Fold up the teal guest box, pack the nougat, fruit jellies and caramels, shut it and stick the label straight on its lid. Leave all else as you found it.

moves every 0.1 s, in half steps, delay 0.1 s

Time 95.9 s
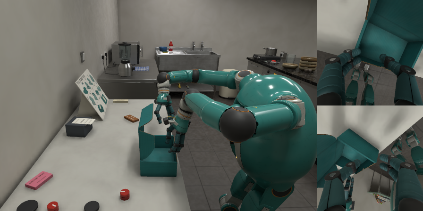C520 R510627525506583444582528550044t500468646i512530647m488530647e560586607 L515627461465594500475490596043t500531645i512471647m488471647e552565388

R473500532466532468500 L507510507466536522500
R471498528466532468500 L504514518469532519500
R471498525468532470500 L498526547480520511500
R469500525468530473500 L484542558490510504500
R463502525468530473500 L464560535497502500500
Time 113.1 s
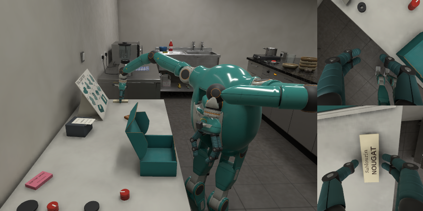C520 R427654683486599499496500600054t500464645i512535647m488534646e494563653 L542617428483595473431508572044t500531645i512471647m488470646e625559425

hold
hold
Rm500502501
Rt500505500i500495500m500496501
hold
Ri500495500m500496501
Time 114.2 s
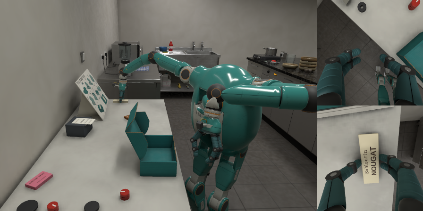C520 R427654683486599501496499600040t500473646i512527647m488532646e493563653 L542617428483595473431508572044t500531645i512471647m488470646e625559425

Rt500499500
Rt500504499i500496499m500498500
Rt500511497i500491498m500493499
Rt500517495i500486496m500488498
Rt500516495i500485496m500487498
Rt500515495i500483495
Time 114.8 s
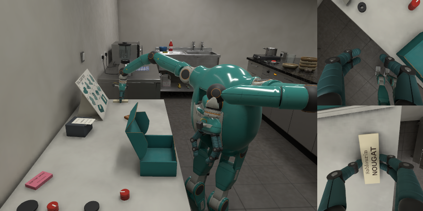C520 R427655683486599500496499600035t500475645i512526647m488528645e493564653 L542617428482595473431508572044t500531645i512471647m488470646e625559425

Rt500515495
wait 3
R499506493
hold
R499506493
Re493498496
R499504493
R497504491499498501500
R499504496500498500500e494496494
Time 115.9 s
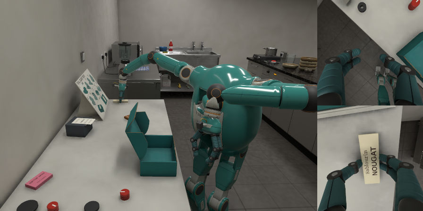C520 R427655683486599500496500600035t500475645i512526647m488528646e493563652 L542617428483595473431508572044t500531645i512471647m488470646e625559425

Re493500493
R497502497
R499500499
R499488499
R500472500
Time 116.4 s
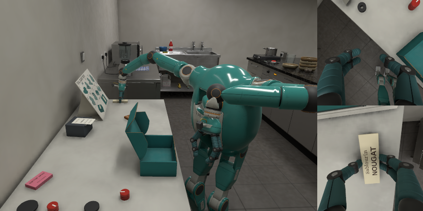C520 R426655683486599500496500600035t500475645i512526647m488527646e492562651 L542617428482595473431508572044t500531645i512471647m488470646e625559425

R501448501
R504428499
R516436471500502500500e549460528
R531456434e563456533
R541466407
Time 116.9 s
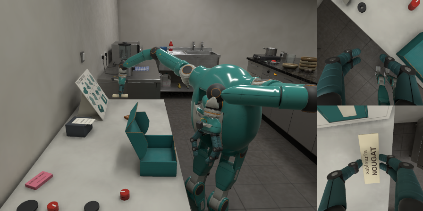C520 R429641678486599499496500600035t500475645i512526647m488527646e503553657 L542617428483595473431508572044t500531645i512471647m488470646e625559425

R542466409503500500500
R539468409
R538470410
R539470409499502499500
R539470409
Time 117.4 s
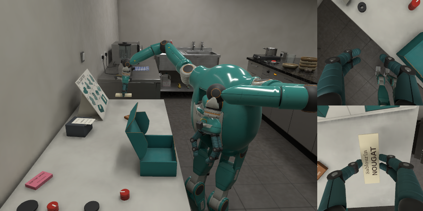C520 R440632652486599500496499600035t500475645i512526647m488527646e516543660 L542617428483595473431508572044t500531645i512471647m488470646e625559425

R539470409e523486503
R538470407499500501500e517492503
R538468407
R541468407
R539468406
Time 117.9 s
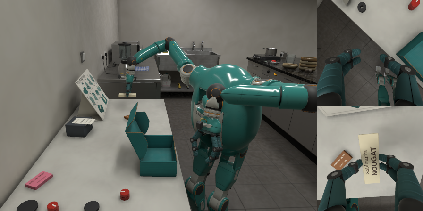C520 R451624626485599500496500600035t500475645i512526647m488527646e520540660 L542617428483595473431508572044t500531645i512471647m488470646e625559425

R538470407499502499500
R539470406
R539470406
R539470406499500501500
R539470406
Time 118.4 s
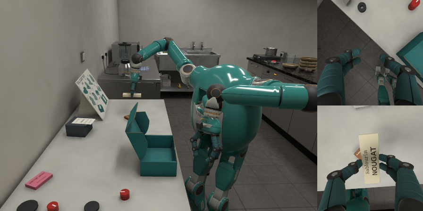C520 R462615600486599500497499600035t500475645i512526647m488527646e513541657 L542617428483595473431508572044t500531645i512471647m488470646e625559425

R539468406499502499500
R541468404
R541470404497500500500
R541470404497500500500
R542470406e404554415
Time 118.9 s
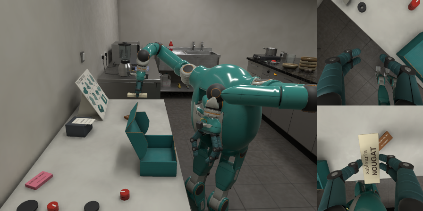C520 R473607575485599500497500600035t500475645i512526647m488527646e490553646 L542617428483595473431508572044t500531645i512471647m488470646e625559425

R541470407
R541468404
R542470403499502499500e442508380
R544470404e466476385
R544468407e484454392
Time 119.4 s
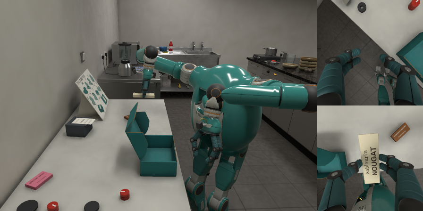C520 R484599549486599500498500600035t500475645i512526647m488527646e472558614 L542617428483595473431508572044t500531645i512471647m488470646e625559425

R544468407e496448395
R542472406e504450398
R541468407e513454401
R541468407e523454403
R542472409500500500500e530458404
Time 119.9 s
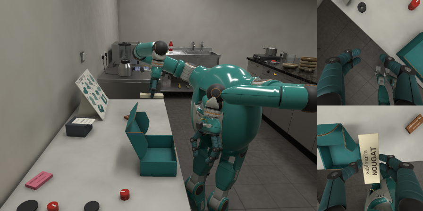C520 R496590523486599500499500600035t500475645i512526647m488527646e474544586 L542617428483595473431508572044t500531645i512471647m488470646e625559425

R542472409e534468403
R538496410
R535522413
R525556428
R515582446
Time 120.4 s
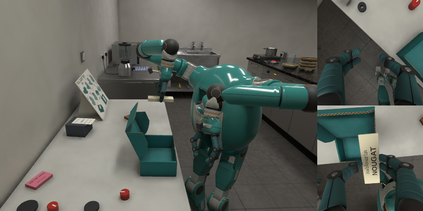C520 R506590498486599500499499600035t500475645i512526647m488527646e482543561 L542617428483595473431508572044t500531645i512471647m488470646e625559425

R508594459
R506598460
R506598460
R508598462499502501500
R508598462
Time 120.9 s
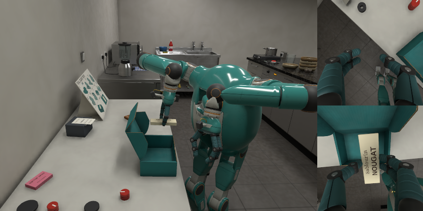C520 R508616486486599500499499600035t500475645i512526647m488527646e483557550 L542617428483595473431508572044t500531645i512471647m488470646e625559425

R508596462
R503564475
R502524490
hold
hold
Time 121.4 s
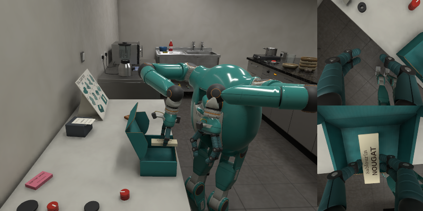C520 R509633480486599500500500600035t500475645i512526647m488527646e485565545 L542617428482595473431508572044t500531645i512471647m488470646e625559425

hold
hold
R500498500
hold
hold
R500498500
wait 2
R477528503
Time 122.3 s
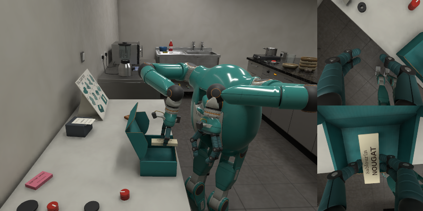C520 R509632480486599500500500600035t500475645i512526647m488527646e485565545 L542617428483595473431508572044t500531645i512471647m488470646e625559425

R459560504
R467582504
R487586501
R500574500
R500550500
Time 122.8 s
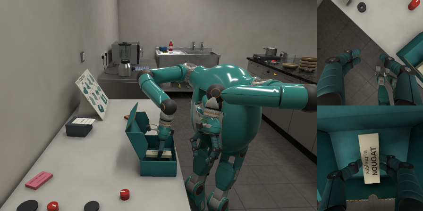C520 R503652481486599500500500600035t500475645i512526647m488527646e483576546 L542617428483595473431508572044t500531645i512471647m488470646e625559425

R500524500
hold
R500500500
hold
Rt500511497i500487497m500493499 L506496497500498500500
Rt500504499i500496499m500498499 L533478491503484500500
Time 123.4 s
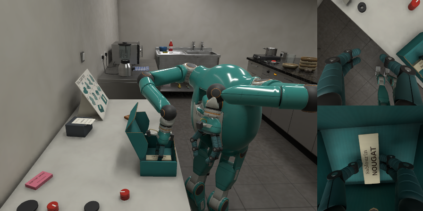C520 R503655481486599500500500600035t500475645i512526647m488527646e483578546 L542617428483595473431508572044t500531645i512471647m488470646e625559425

Rt500499500i500501500m500501500 L562458484507470502500
R500498500t500498500i500502500m500502500 L578448480508464503500
Rt500497500i500503500m500503500 L579448478508462500500
R500494500t500496500i500504500m500504500 L578450480508462500500
R500486500t500494500i500505500m500505501 L577448478508462500500
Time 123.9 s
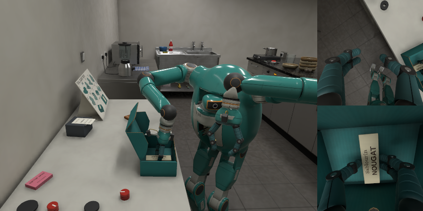C520 R503655481486599500500500600042t500471645i512530647m488530646e483578546 L562604423490596475411503546044t500531645i512471647m488470646e642553429

R503454500m500502501e499466501 L579448478508462500500
R507422502 L578448480508462500500
R523408500i500501500 L578448480507462499500
R535412508 L577450478507462499500
R519430540 L577450478508462500500
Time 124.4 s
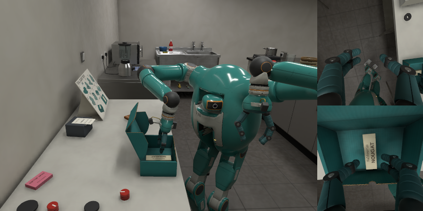C520 R508635481486599500499500600049t500467645i512533647m488533647e483566546 L584590417498598480401500512044t500531645i512471647m488470646e658550435

R496446573 L579450478508462500500
R483452589m500501500 L578448480507464499500
R482452593 L571452481506466500500
R483454595 L544472488504478501500
R485454593 L516492496
